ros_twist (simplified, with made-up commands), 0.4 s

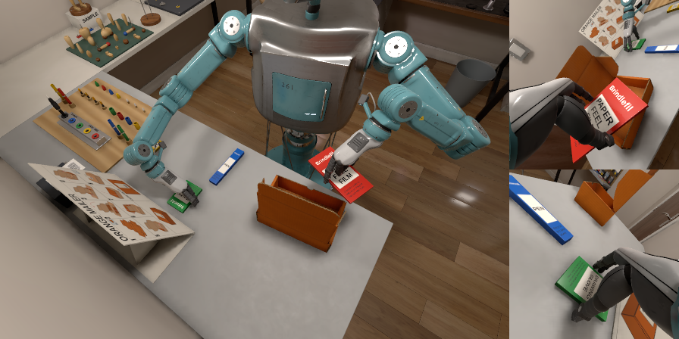R 549 -301 15, 0 0 -100, 22 98 0, 92, tips 15 -6 124, 21 100 126, 4 101 125. L 429 186 232, 0 0 -100, -82 58 0, 54, tips 15 -2 124, 15 -97 125, 6 -45 63. Base. Camera 873 131 853, -50 -23 -83, -34 94 -5

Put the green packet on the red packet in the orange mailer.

right_twist: {linear: {x: 0.000, y: 0.000, z: 0.000}, angular: {x: 0.00, y: 0.00, z: 0.00}}
right_gripper: {position: 0.076}
right_thumb: {thumb_x: 0.001, thumb_y: 0.012, thumb_z: 0.000}
right_index: {index_x: 0.000, index_y: 0.000, index_z: 0.000}
right_middle: {middle_x: 0.000, middle_y: -0.009, middle_z: 0.000}
left_twist: {linear: {x: 0.000, y: 0.000, z: 0.000}, angular: {x: 0.00, y: 0.00, z: 0.00}}
left_gripper: {position: 0.039}
left_thumb: {thumb_x: 0.000, thumb_y: 0.000, thumb_z: 0.000}
left_index: {index_x: 0.000, index_y: 0.000, index_z: 0.000}
left_middle: {middle_x: 0.000, middle_y: 0.000, middle_z: 0.000}
cmd_vel: {linear: {x: 0.000, y: 0.000}, angular: {z: 0.000}}
